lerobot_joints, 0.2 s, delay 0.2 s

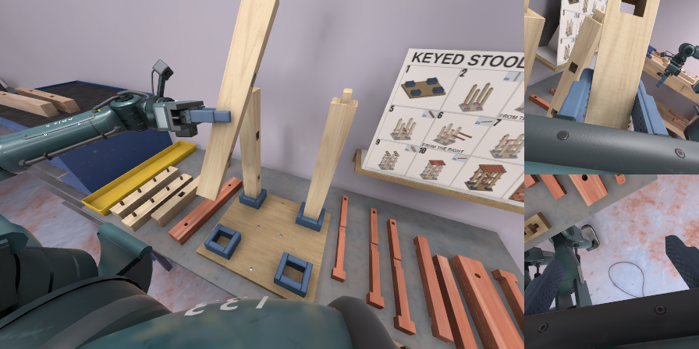R joints 47 135 -46 136 117 -77 23, 199 -430 255, -1 0 -100, -24 -97 0, 110. L joints 115 96 -110 118 -3 49 -69, 390 244 397, 31 -95 3, -92 -30 25, 39. Torso joints 298. Base. Head 25 41. Camera 106 36 535, 69 32 -65, 42 -91 0
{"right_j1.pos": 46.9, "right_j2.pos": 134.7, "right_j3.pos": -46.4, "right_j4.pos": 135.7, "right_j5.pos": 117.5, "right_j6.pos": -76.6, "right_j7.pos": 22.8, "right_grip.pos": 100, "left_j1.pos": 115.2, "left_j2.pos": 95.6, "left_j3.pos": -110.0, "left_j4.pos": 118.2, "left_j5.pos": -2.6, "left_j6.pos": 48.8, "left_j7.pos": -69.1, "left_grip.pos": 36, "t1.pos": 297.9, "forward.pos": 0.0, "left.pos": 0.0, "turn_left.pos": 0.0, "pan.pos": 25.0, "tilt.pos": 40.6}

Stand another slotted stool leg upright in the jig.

{"right_j1.pos": 47.0, "right_j2.pos": 134.7, "right_j3.pos": -46.6, "right_j4.pos": 135.7, "right_j5.pos": 117.4, "right_j6.pos": -76.4, "right_j7.pos": 22.7, "right_grip.pos": 100, "left_j1.pos": 108.0, "left_j2.pos": 84.0, "left_j3.pos": -116.5, "left_j4.pos": 127.6, "left_j5.pos": 21.0, "left_j6.pos": 40.4, "left_j7.pos": -105.0, "left_grip.pos": 27, "t1.pos": 298.5, "forward.pos": 0.0, "left.pos": 0.1, "turn_left.pos": 0.0, "pan.pos": 24.9, "tilt.pos": 40.6}
